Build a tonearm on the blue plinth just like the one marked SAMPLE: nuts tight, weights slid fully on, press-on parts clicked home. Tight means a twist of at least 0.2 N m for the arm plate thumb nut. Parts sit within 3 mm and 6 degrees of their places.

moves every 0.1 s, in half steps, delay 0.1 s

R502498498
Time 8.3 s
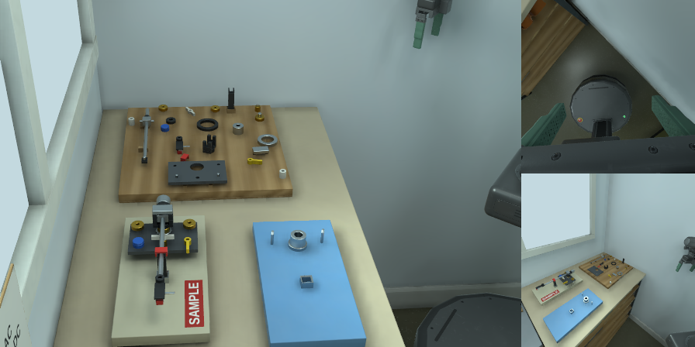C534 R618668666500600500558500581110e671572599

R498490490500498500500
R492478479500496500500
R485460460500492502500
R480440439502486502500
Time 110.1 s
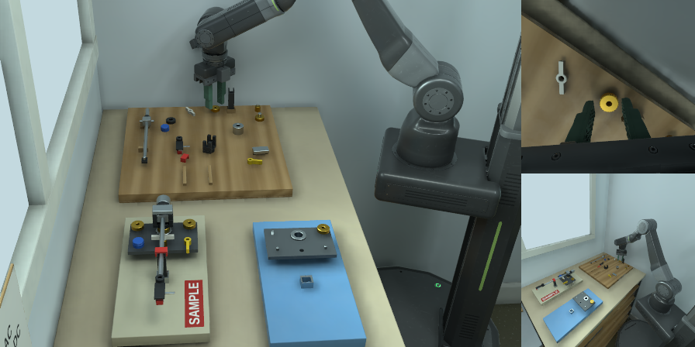C534 R476715652500600500570500572034e543599623

R504518501
R502512500
R502506500
hold
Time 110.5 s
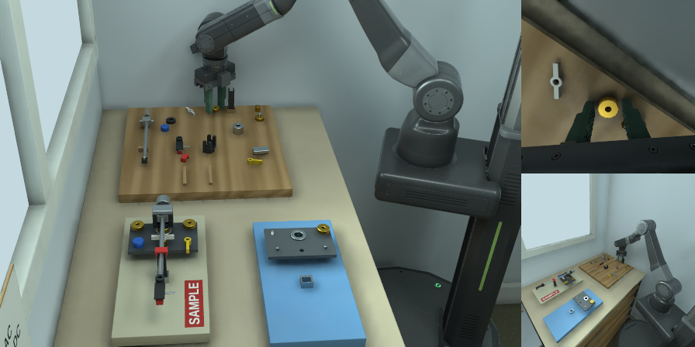C534 R476719652500600500570500572034e541601623

R502500498500500500466
hold
hold
R502498500
hold
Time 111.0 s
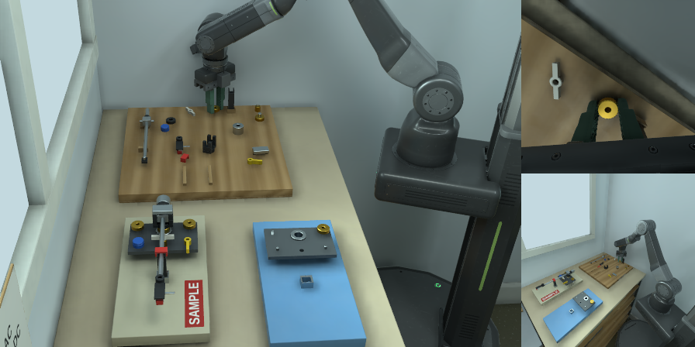C534 R476719652500600500570500572024e541601623

hold
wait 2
R502476500
R502452498
R503420496
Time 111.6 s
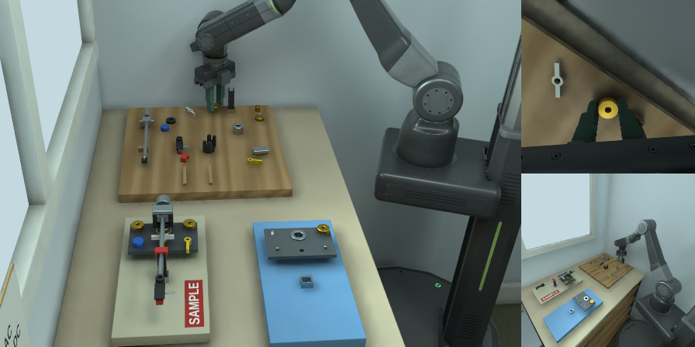C534 R476716652500600500570500572024e542600623

R504400491500498500500
R509402465500490500500
R518424434500482498500
R526460405500474498500
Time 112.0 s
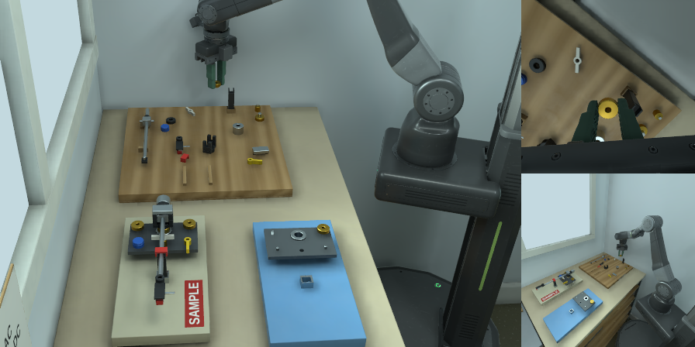C534 R478697647500600500566500575024e551592620

R532488388500470500500
R533504380498468500500
R534506378498466500500
R533508380498466500500
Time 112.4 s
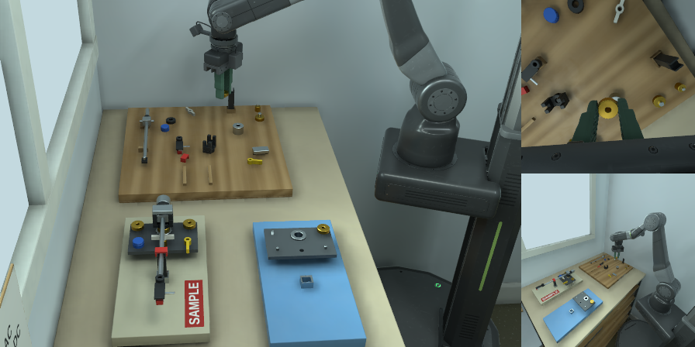C534 R485695619500600500544500590024e561585606

R533506380500466500500
R533506380500466500500
R534508378498466500500
R533508380498468500500
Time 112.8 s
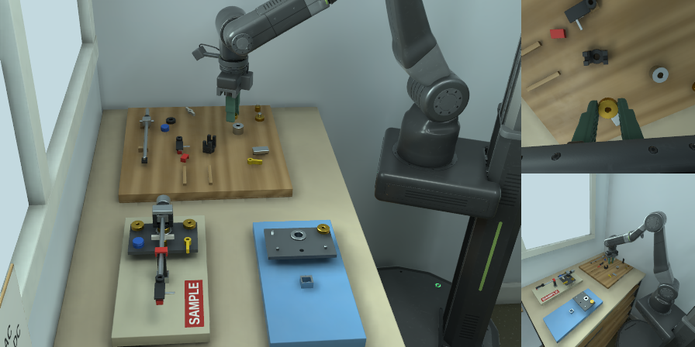C534 R491696596500600501523499597024e565583598

R533508380498468500500
R533508380498466500500
R533508380498466500500
R533508380498466500500
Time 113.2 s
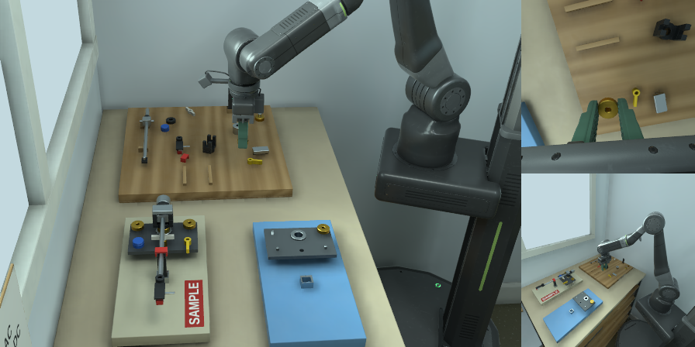C534 R497698569500600501498499600024e568583588

R533508380498466500500
R533506380498468500500
R531506380498468502500
R533508382498466502500
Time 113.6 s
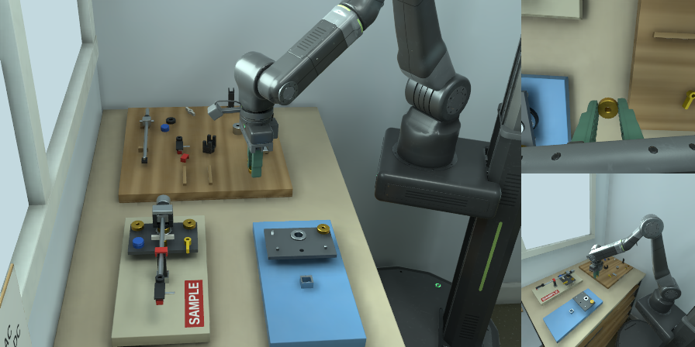C534 R504700543500600500473500596024e571585576

R533508382500466500500
R530506386500468500500
R528506396498472500500
R522504423498478500500
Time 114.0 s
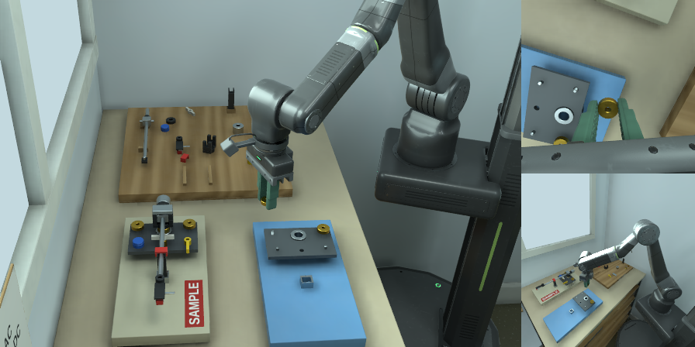C534 R511702517500600501450499587024e573590563

R514502452498484500500
R507500477
hold
hold
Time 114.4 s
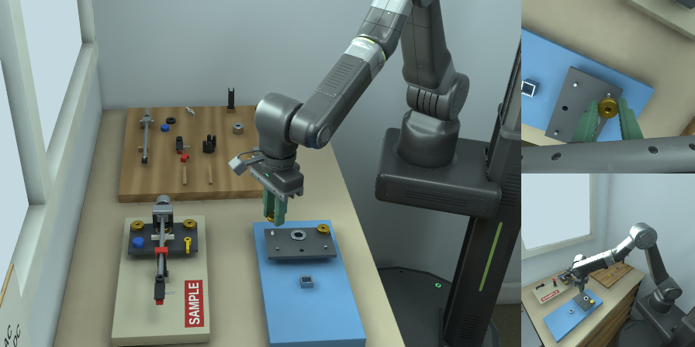C534 R514703508500600500442500582024e574593557

hold
hold
R500498502
R499498504
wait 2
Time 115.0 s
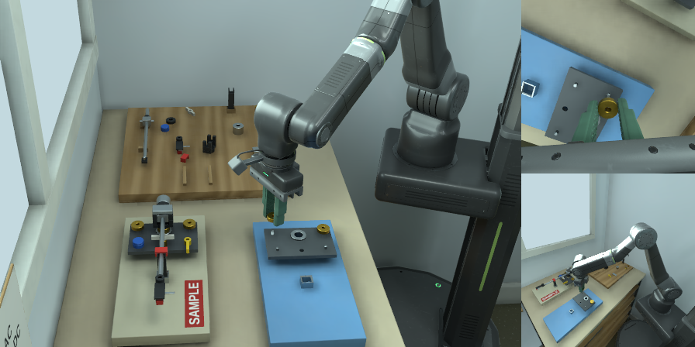C534 R513703508500600500442500582024e573593557

hold
R502514502
R502530502
R502532502
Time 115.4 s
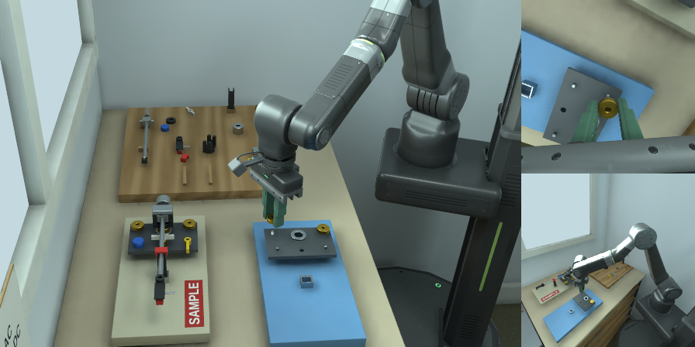C534 R513705508500600500442500582024e573593557

R502524502
R502516502
R502510502
R502506500
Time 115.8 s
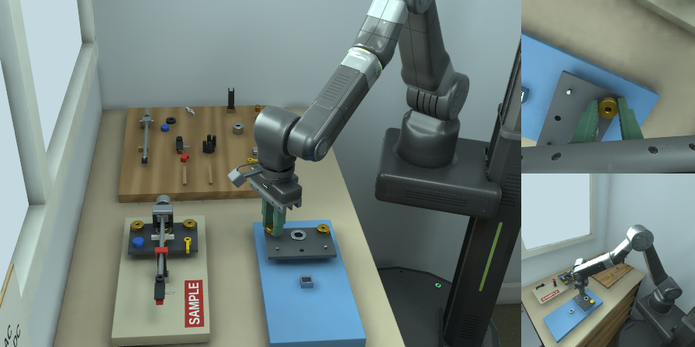C534 R513710508500600500442500582024e571596555

hold
hold
R500500502500548500500
R500500502500596500500
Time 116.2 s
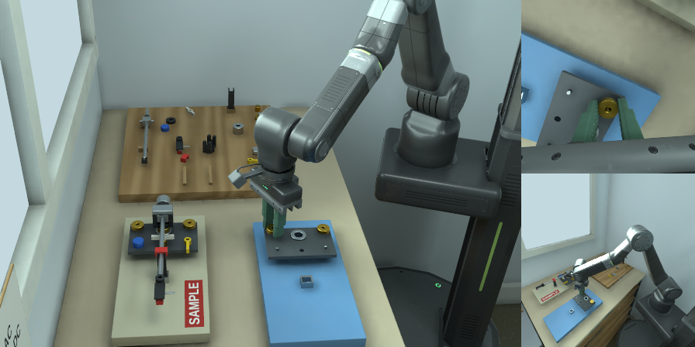C534 R513711508500600500446500584024e571596554

R500500502500614500500
R500500502500616500500
R500500502500616500500
R500500502500616502500
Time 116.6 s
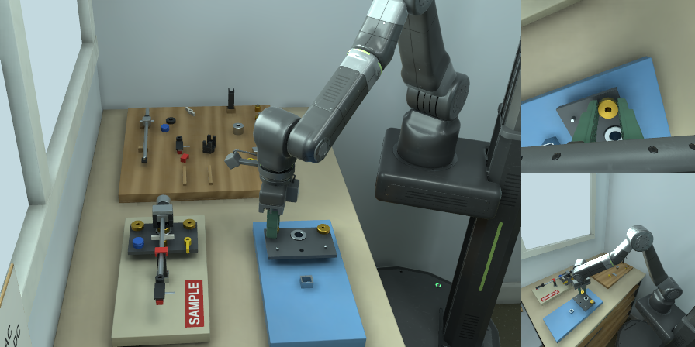C534 R513711508500600500528500596024e571596554

R500500502502616502500
R500500502500616500500
R502500502500616500500
R500500502500616500500
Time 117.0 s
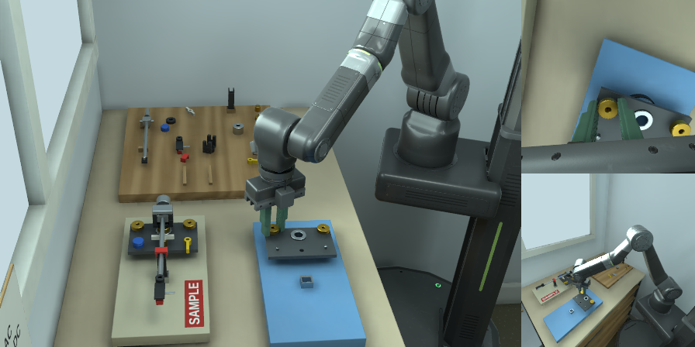C534 R513711508500600500591500541024e571596554

R500500502500616502500
R500500502500610502500
R500500502500568500500
R500500502500524500500
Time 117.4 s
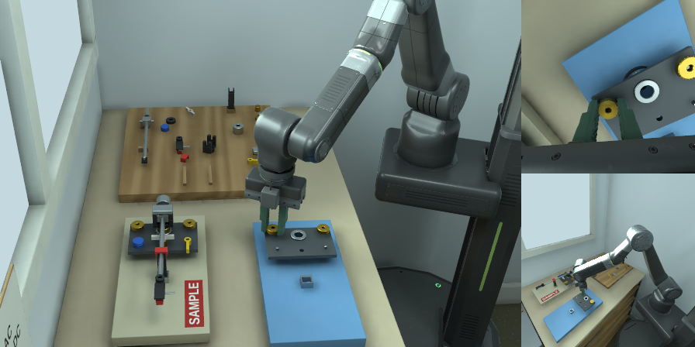C534 R513711508500600500591500459023e571596554

hold
hold
R500500502500500500511
hold
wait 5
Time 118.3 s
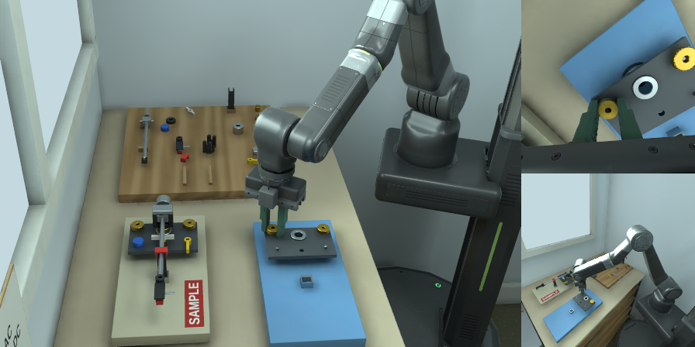C534 R513711508500600500590500457023e571596554

hold
R502500500500490500500
R502498500500450500500
R502498500500406500500
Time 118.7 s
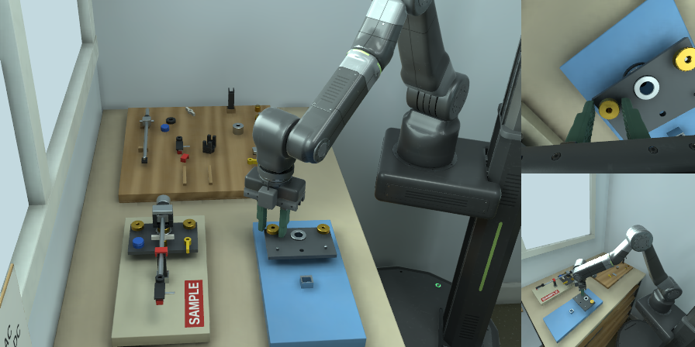C534 R513711508500600500592500460034e571596554

R502498502500386500500
R502498502500382500500
R502498502500382500500
R502500502500382500500
